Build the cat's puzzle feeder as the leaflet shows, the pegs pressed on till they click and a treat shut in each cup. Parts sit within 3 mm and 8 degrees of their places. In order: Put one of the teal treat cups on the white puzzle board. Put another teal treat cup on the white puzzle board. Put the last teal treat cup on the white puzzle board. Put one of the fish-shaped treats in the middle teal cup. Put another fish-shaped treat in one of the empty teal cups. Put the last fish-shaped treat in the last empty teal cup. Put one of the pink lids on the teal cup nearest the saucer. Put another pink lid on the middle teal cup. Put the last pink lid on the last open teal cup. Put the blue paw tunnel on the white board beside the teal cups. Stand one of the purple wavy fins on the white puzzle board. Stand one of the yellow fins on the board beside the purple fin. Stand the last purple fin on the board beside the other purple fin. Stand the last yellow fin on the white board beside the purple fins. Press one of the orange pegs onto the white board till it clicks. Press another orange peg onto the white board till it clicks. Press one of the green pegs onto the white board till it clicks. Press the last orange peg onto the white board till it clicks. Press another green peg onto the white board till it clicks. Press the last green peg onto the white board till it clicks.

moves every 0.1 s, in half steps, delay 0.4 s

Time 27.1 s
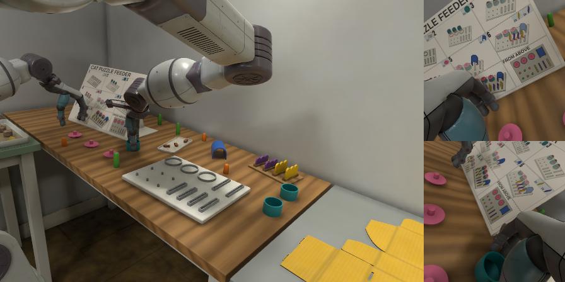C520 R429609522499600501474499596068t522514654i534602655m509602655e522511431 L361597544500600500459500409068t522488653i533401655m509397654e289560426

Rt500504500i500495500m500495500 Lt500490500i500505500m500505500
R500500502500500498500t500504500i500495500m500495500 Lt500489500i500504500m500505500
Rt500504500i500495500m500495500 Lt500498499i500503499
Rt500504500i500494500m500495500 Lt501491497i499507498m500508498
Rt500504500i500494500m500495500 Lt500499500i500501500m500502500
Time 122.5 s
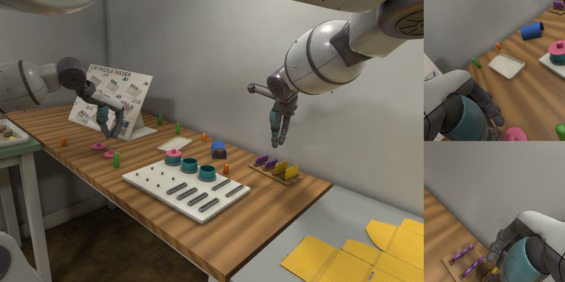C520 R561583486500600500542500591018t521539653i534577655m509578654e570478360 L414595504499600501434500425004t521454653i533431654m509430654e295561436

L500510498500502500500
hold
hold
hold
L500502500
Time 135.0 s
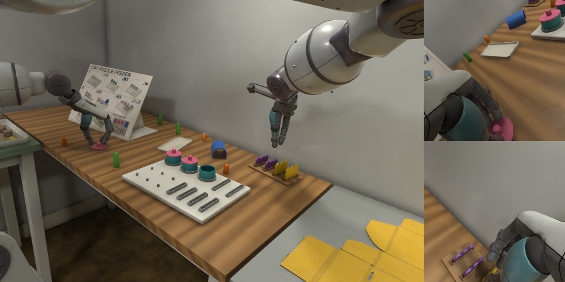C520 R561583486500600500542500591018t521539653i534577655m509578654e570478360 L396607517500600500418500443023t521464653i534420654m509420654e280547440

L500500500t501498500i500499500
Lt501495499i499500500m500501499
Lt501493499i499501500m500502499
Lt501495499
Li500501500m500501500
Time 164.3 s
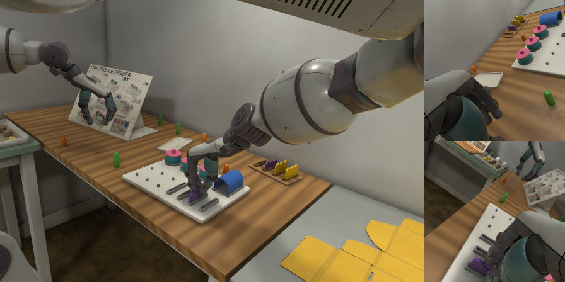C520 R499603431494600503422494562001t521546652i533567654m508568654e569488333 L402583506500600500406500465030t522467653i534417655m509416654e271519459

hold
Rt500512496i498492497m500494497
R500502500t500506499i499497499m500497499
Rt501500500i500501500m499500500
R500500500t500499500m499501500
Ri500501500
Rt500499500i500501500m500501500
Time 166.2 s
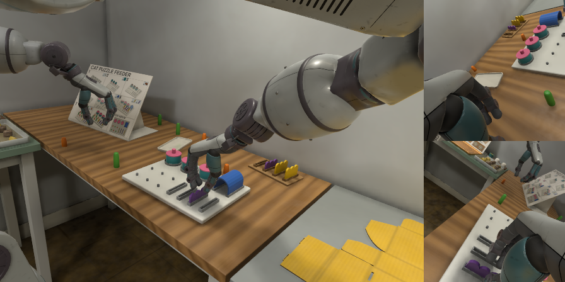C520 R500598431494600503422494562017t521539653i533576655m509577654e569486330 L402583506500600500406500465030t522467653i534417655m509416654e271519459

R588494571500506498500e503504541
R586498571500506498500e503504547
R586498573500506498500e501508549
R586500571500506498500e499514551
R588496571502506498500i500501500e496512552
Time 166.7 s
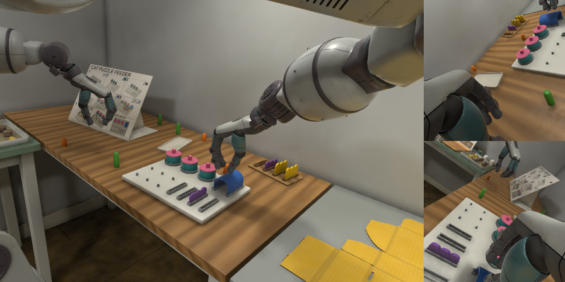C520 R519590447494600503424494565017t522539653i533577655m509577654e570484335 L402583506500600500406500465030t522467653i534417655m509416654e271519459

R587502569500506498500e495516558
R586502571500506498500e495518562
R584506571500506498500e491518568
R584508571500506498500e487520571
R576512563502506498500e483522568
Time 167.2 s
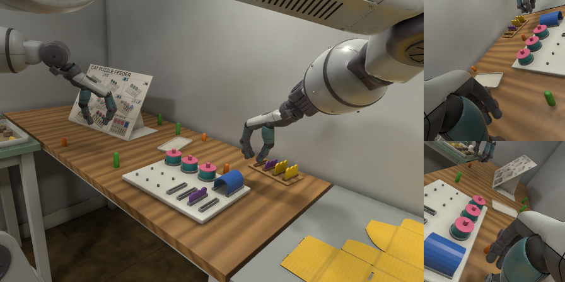C520 R542589466495600504428494569017t522539653i533577655m509577654e570487348 L402583506500600500406500465030t522467653i534417655m509416654e271519459

R564520551e482524562
R544526535501504496500
R527530521
R512520510
hold
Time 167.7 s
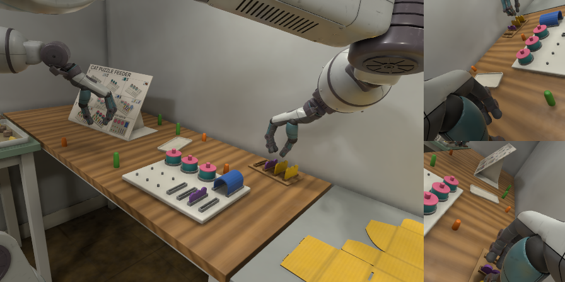C520 R565591485495600504431493572018t522539653i533577655m509577654e567493367 L402583506500600500406500465030t522467653i534417655m509416654e271519459

R500502500
hold
hold
hold
R498516500
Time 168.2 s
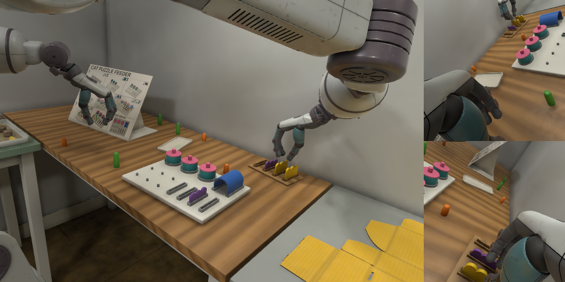C520 R572596490496600505432494573018t522539653i533577655m509577654e564497375 L402583506500600500406500465030t522467653i534417655m509416654e271519459

R496530497500502502500
R496536497
R502526500
R500516500
hold
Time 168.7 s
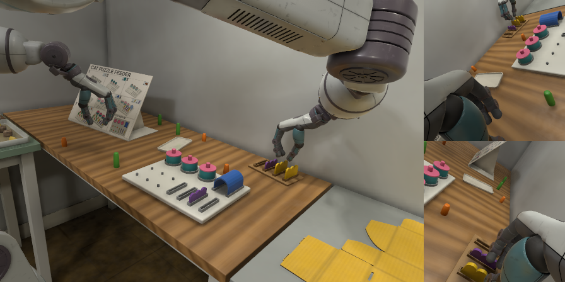C520 R572597490496600505432494573018t522539653i533577655m509577654e564498375 L402583506500600500406500465030t522467653i534417655m509416654e271519459

hold
hold
R502502500500500498500i500498500m500498500
Rt500504500i500495500m500495500
hold
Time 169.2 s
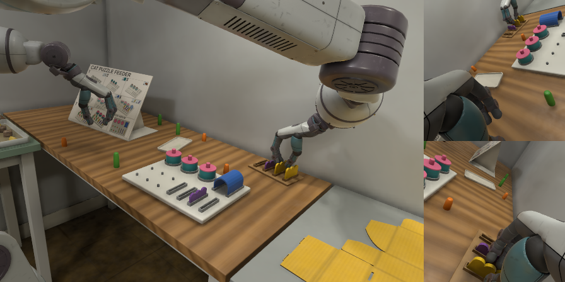C520 R571603490495600505433494574018t522539653i533577655m509577654e562502376 L402583506500600500406500465030t522467653i534417655m509416654e271519459

Ri500495500m500495500
Rt500503500i500495500m500495500
Rt500503500i500495500m500495500
Rt500503500i500494500m500495500
Rt499501501i500495500m500499500
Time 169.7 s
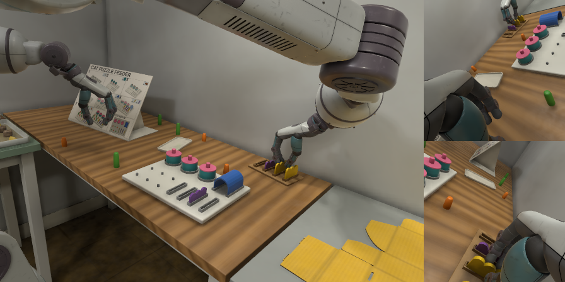C520 R572604490496600505433494574011t522541653i533574655m509573654e562502376 L402583506500600500406500465030t522467653i534417655m509416654e271519459

R500498500t500505498i500497498m499497498
R500482498t501513496i499496497m499495497
R498460498t502518493i498494497m499493496e513470486
R494436489e520454471
R483430470500498500500i498492497m499492496
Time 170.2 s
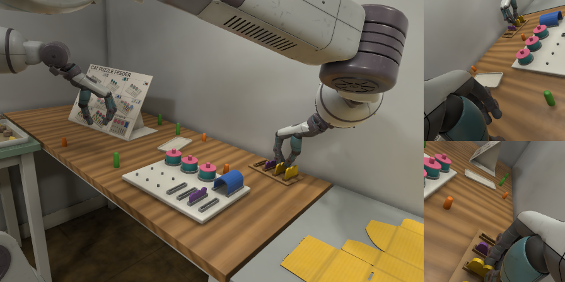C520 R571603490496600505433494574003t522543654i534567655m509567655e562502376 L402583506500600500406500465030t522467653i534417655m509416654e271519459

R468446441500496500500t501514495i498491496
R454470418500494502500e520468412
R449490405500494502500e517474410
R449494405500494502500e511478410
R442500406498492502500e506484414
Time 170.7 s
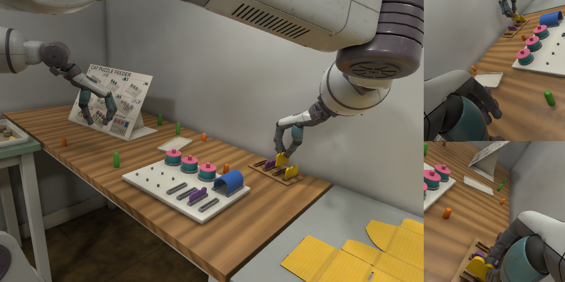C520 R570592487497600505433494574001t522547652i533568655m509567654e566494369 L402583506500600500406500465030t522467653i534417655m509416654e271519459

R437500411498492502500e503484419
R433502414500494502500e499486427
R430500420500494502500e497484430
R423500425500494502500e495486440
R416504429497494504500e495490450
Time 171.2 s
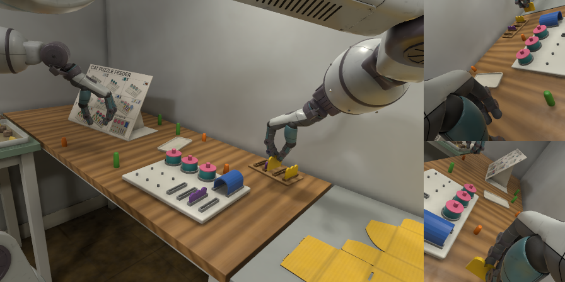C520 R556587463497600505429495570000t522546652i533567654m508567654e570486345 L402583506500600500406500465030t522467653i534417655m509416654e271519459

R412500437500494502500
R409502442500494502500
R409508444498492502500
R412514447
R425524455500494502500
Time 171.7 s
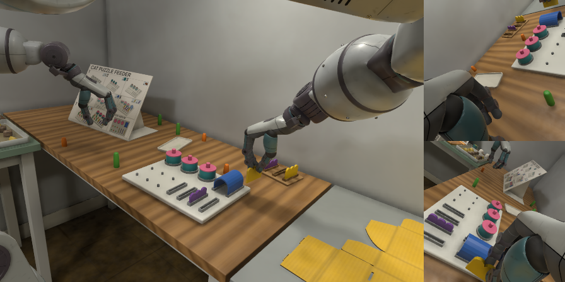C520 R536588442496600504425495566000t522546652i533567654m508567654e569482326 L402583506500600500406500465030t522467653i534417655m509416654e271519459

R443532467e500506502
R465536479500496502500
R483532491
R494518497
hold
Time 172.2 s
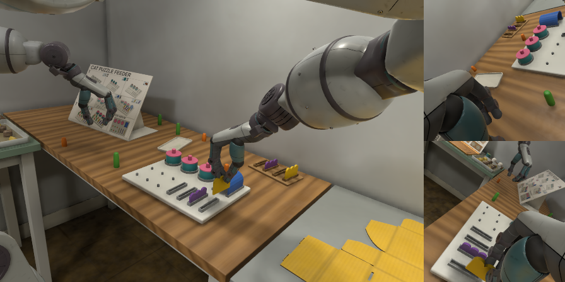C520 R513591427496600503422495562000t522546652i533567654m508567654e568482319 L402583506500600500406500465030t522467653i534417655m509416654e271519459

hold
R500500500
hold
R498502502502496498500
R493502503507494497500
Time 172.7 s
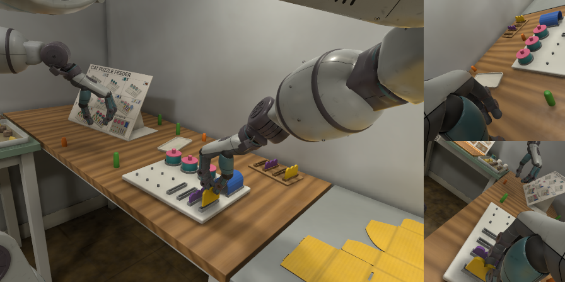C520 R508597424495600503421494561000t522546652i533567654m508567654e568484321 L402583506500600500406500465030t522467653i534417655m509416654e271519459

R494506501504494499500
R498510500
R500512500
R502512500
R500510500
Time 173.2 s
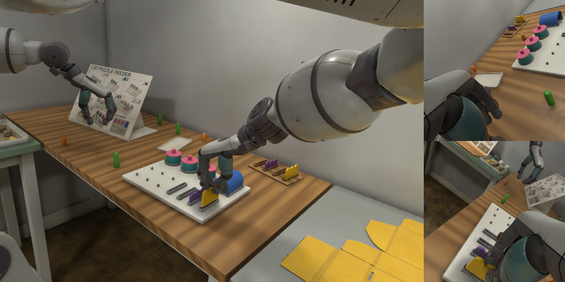C520 R507597425496600505419493558000t522546652i533567654m508567654e568484321 L402583506500600500406500465030t522467653i534417655m509416654e271519459

R500510500
R500508500
hold
hold
Rt500510497i499495498m500495498
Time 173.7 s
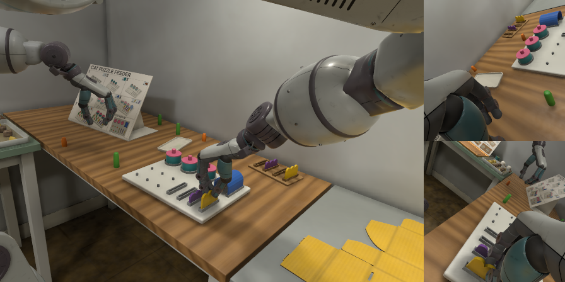C520 R507600425496600505418493557000t522546652i533567654m508567654e568486322 L402583506500600500406500465030t522467653i534417655m509416654e271519459

R500500500t500502500i500499500m500499500
Rt500499500i500501500m500501500
hold
R502500498t500499500i500501500m500501500
Ri500501500m500501500
R502500498t500496500i500504500m500504500
R502500498t500493500i500507500m500509500
R502492498t500494500
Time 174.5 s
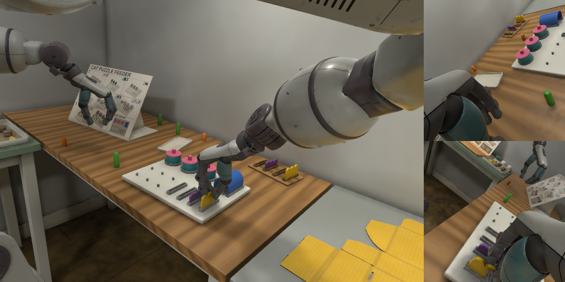C520 R507601425496600506418493557004t521544653i533569654m509568654e568486322 L402583506500600500406500465030t522467653i534417655m509416654e271519459

R502482500t500497500m500505500
R505470505t500501500i501502500
R512462514
R530462538500504500500
R547468562500506500500e506492532
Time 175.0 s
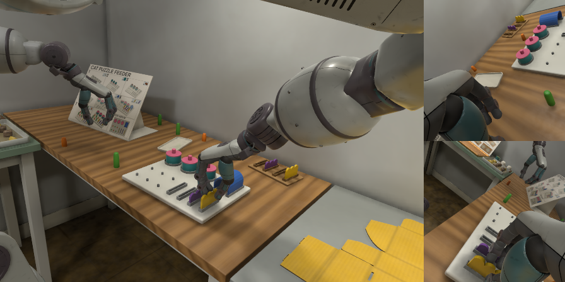C520 R508600424496600506418493557018t521538653i533576654m509577654e568486321 L402583506500600500406500465030t522467653i534417655m509416654e271519459

R558478580500506500500e509498550
R565488587498508500500e508506556
R565498587498508502500e507512562
R567500588500508500500e504512566
R567506586500508500500e502514567
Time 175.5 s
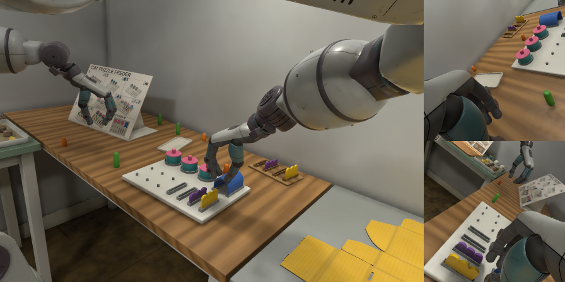C520 R515591434496600506420493560017t521539653i534577654m509577654e568483323 L402583506500600500406500465030t522467653i534417655m509416654e271519459

R567506588500508498500e499516569
R567508588500508498500e499518571
R567508588500508498500e495520572
R567508586500508498500e492520574
R567506588500508498500e488520575
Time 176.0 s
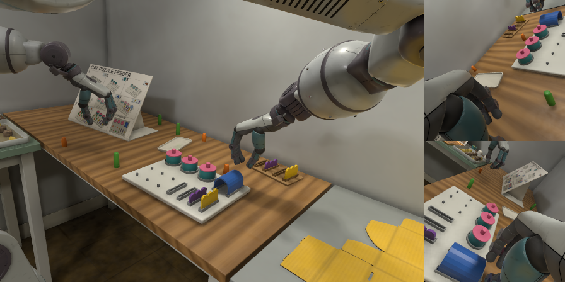C520 R533590458495600505425493565017t521539653i534577654m509577654e570486340 L402583506500600500406500465030t522467653i534417655m509416654e271519459

R564514583500508500500e485524581
R562514583500508498500e481524580
R555516573500506498500e478524573
R544522559500506498500e478524565
R531524540
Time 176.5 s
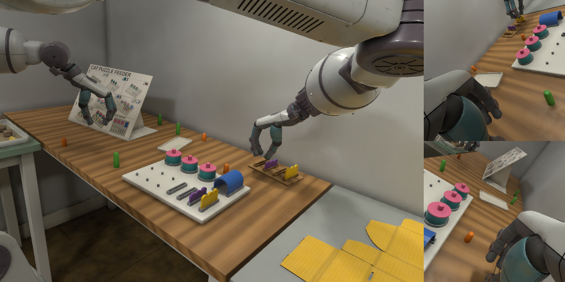C520 R551593481495600504429494570017t521539653i534577654m509577654e568492360 L402583506500600500406500465030t522467653i534417655m509416654e271519459

R520520522
R509516508
hold
hold
hold
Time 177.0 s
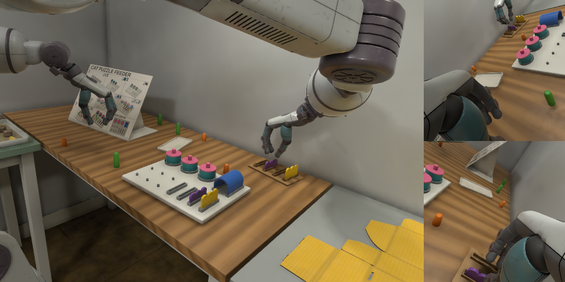C520 R563598498495600504432494573017t521539653i534577654m509577654e562499379 L402583506500600500406500465030t522467653i534417655m509416654e271519459

R500518500
R500534502
R500538500
R500528500
R502514500
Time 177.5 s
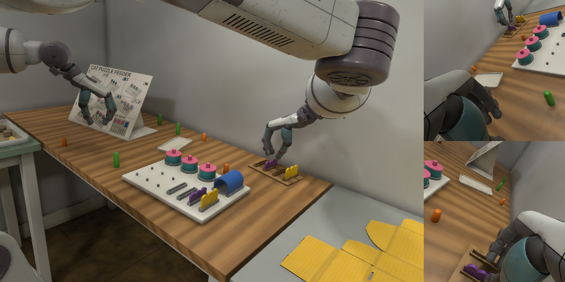C520 R564599498496600505433494574017t521539653i534577654m509577654e561500381 L402583506500600500406500465030t522467653i534417655m509416654e271519459

hold
hold
hold
R498502500i500499500m500499500
Rt500503500i500496500m500496500
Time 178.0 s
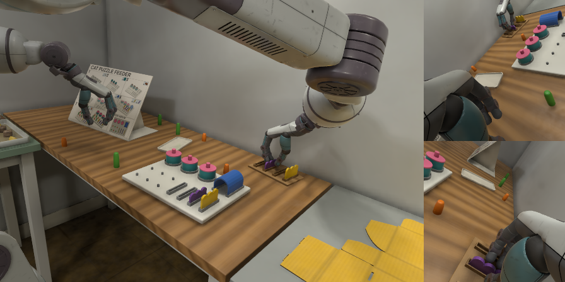C520 R564606498496600505432494574017t521539653i534577654m509577654e559505383 L402583506500600500406500465030t522467653i534417655m509416654e271519459

R500502500
Ri500495500m500496500
Rt500503500i500495500m500496500
Ri500495500m500496500
Rt500503500i500495500m500496500
Rt500503500i500495500m500496500
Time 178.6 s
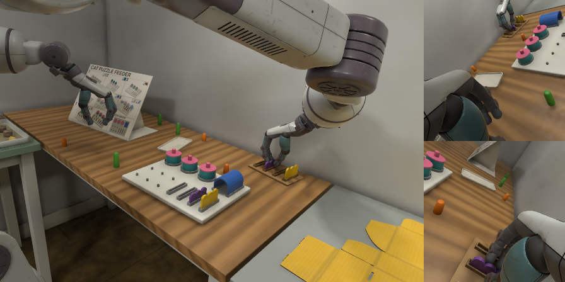C520 R564607498496600505433494574012t521541653i534574654m509574654e559505383 L402583506500600500406500465030t522467653i534417655m509416654e271519459

Rt500501500i500499500m500496500
Ri499499500m501500500
Rt501507498i499496498m500498498
Rt501514496i498493497m500496497
Rt502517494i498491496m499493496
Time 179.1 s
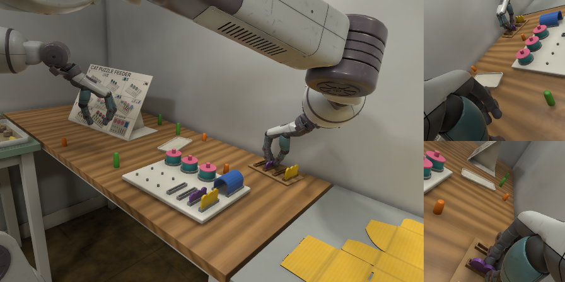C520 R564607498496600505433494574004t521544653i534568655m509569654e559505383 L402583506500600500406500465030t522467653i534417655m509416654e271519459

hold
Ri498491497m499493497
R500496500
R500478500
R498458500e514468488
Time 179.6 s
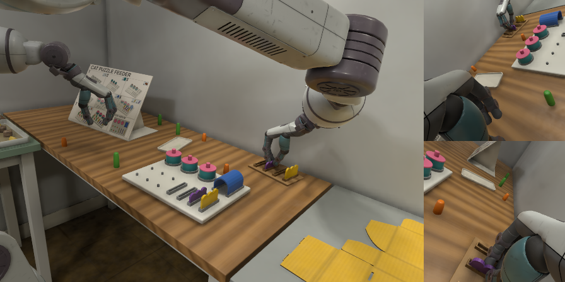C520 R564607498496600505433494574001t522546653i534567654m509568654e559505383 L402583506500600500406500465030t522467653i534417655m509416654e271519459

R485438493e520454477
R467430482498498500500e525452464
R436444470500496500500e525458452
R412474457500494502500e522470449
R401490453500494502500e517478452
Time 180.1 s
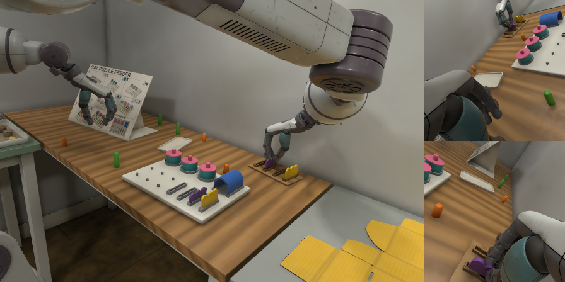C520 R564602498496600505433494574001t522546652i534567655m509568654e561502381 L402583506500600500406500465030t522467653i534417655m509416654e271519459

R399494451500494502500e512480457
R400498447500494502500e509484461
R403500443500494502500e509486463
R408502436500494502500e509488463
R413500431500494502500e507486461
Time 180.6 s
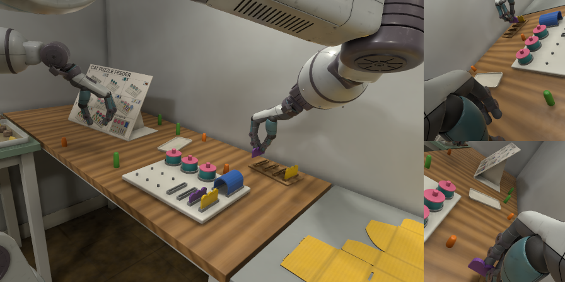C520 R546591490497600504430495571001t522546652i534567655m509568654e567492369 L402583506500600500406500465030t522467653i534417655m509416654e271519459

R416500425500492502500e508486459
R421500420500492502500e506488456
R426504415500494502500e505490452
R433500412500494502500e503488450
R436508409500494502500e503494452
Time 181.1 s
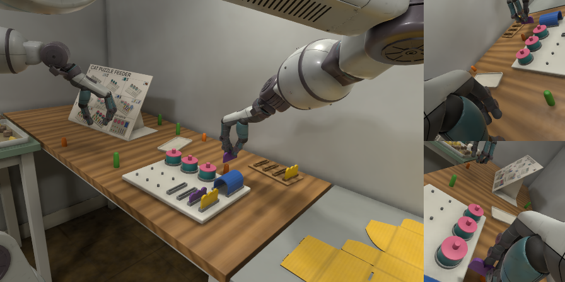C520 R521591473496600504427494568000t522546652i534567655m509568654e569487359 L402583506500600500406500465030t522467653i534417655m509416654e271519459

R439514413500494502500e502500458
R448524427e500506469
R462530444498496502500e497510481
R474536465498496502500e497514495
R487532481e497514504
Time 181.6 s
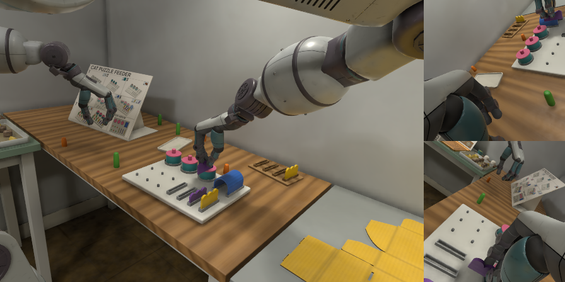C520 R501591450496600505423494563000t522546652i534567655m509568654e570483346 L402583506500600500406500465030t522467653i534417655m509416654e271519459

R495520493
R498508498
hold
hold
hold
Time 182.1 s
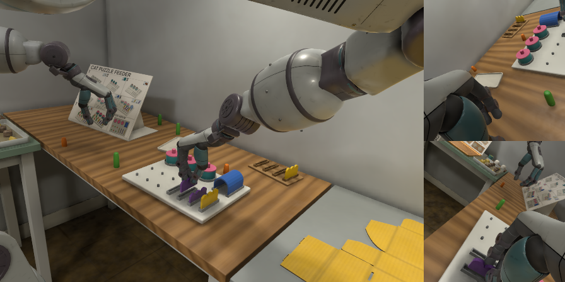C520 R492599437495600504421493561000t522546652i534567655m509568654e570486342 L402583506500600500406500465030t522467653i534417655m509416654e271519459

R497502504
R497504506502502500500
R497508504
R500510500
R500512500
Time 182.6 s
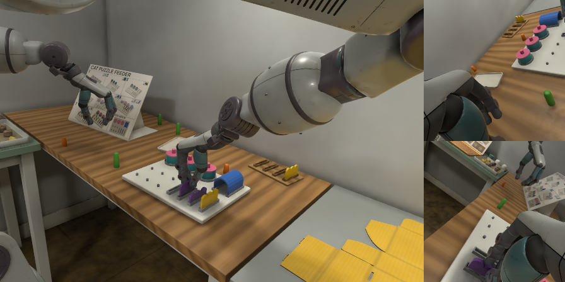C520 R492600436494600504421493561000t522546652i534567655m509568654e570486342 L402583506500600500406500465030t522467653i534417655m509416654e271519459

R500512500
R500512500
R502512500
R500508500
Rt501514496
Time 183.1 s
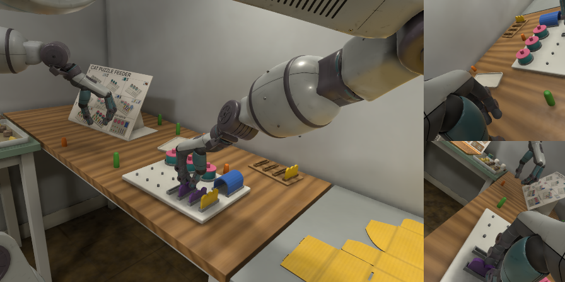C520 R491602437494600505421493561000t522546652i534567655m509568654e570488343 L402583506500600500406500465030t522467653i534417655m509416654e271519459

R500500500
hold
hold
hold
hold
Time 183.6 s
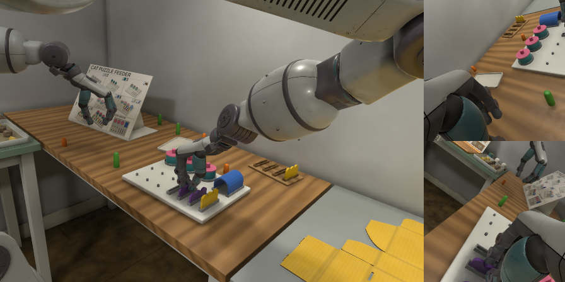C520 R491604437494600505421493561000t521546652i534567655m509568654e570489344 L402583506500600500406500465030t522467653i534417655m509416654e271519459

hold
Rt501508497i499495498m500496498
R500500500t500501500i500499500m500499500
Rt500499500i500501500m500501500
hold
R500500500t500499500i500501500m500501500
Ri500501500m500501500
Rt500496500i500505500m500505500
R500498500t500492500i500509500m500508500
R500492500t500494500
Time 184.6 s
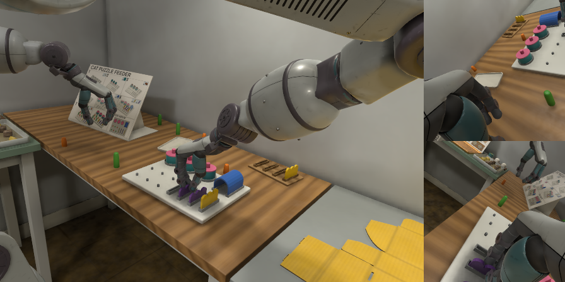C520 R491604437494600505421493561004t521544653i534568655m509569654e570489343 L402583506500600500406500465030t522467653i534417655m509416654e271519459

R502484500t500498500
R506472501i500501500
R514460503
R537454507500502500500
R565456514500504500500
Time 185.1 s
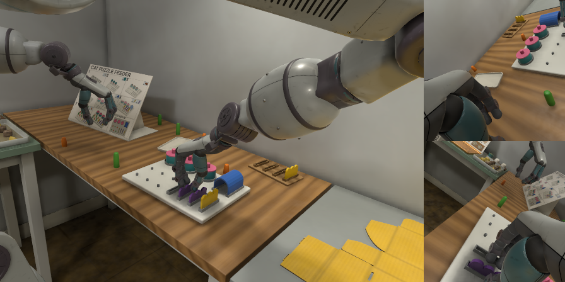C520 R491602437494600505421493561019t521538653i534577655m509577654e570488343 L402583506500600500406500465030t522467653i534417655m509416654e271519459

R586468518498506502500
R600482523
R603496525500504500500e500494488
R605502528500506498500
R604504532498506498500
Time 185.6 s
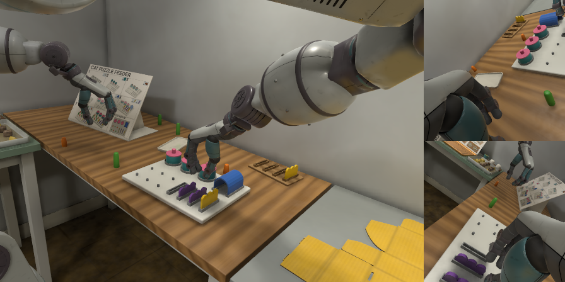C520 R501592439495600505423493563018t521539653i534577655m509577654e570484336 L402583506500600500406500465030t522467653i534417655m509416654e271519459

R601504535
R598506541500504500500
R597506547500506500500e502508535
R594506552500506498500e501506547
R591504560500506498500
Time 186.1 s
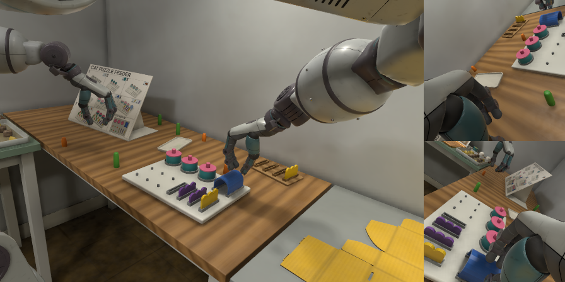C520 R529591447495600504426493566018t521539653i534577655m509577654e570483333 L402583506500600500406500465030t522467653i534417655m509416654e271519460

R586504563498506498500
R581506566498506498500
R581506568e493516572
R577510565500504498500e490516575
R566510559501506496500e487518569
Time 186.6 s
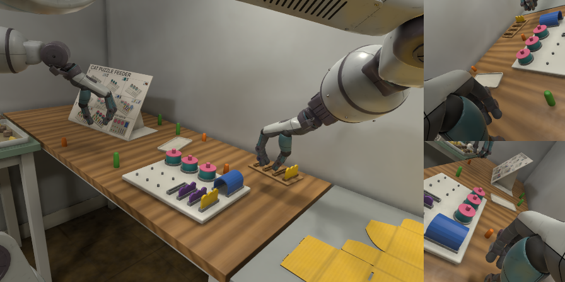C520 R554592461494600505429493570018t521539653i534577655m509577654e570487343 L402583506500600500406500465030t522467653i534417655m509416654e271519459

R554510549e487518559
R538512534
R525516521
R512508512500502498500
hold
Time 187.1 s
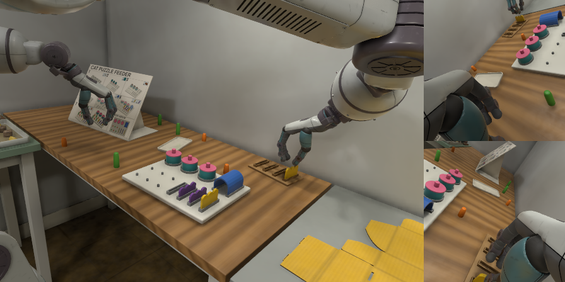C520 R574594478495600505432493573018t521539653i534577655m509577654e568492362 L402583506500600500406500465030t522467653i534417655m509416654e271519459

hold
hold
R501516496
R499532494498502500500
R497538495
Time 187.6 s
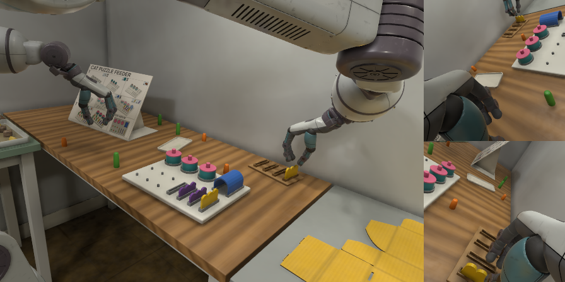C520 R579597482496600505432494573018t521539653i534577655m509577654e565496370 L402583506500600500406500465030t522467653i534417655m509416654e271519459

R500526502500502498500
R500514502
hold
hold
hold
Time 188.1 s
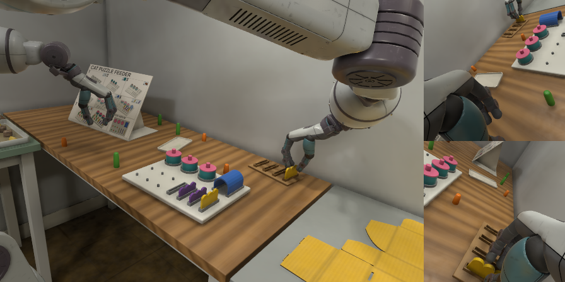C520 R579602481496600504433494574018t521539653i534577655m509577654e565498371 L402583506500600500406500465030t522467653i534417655m509416654e271519459

R500500500502500502500t500501500i500497500m500498500
R500502502t500504500i500494500m500495500
R500502502i500494499
Rt500504500i500493499m500495500
Rt500504500i500494500m500495500
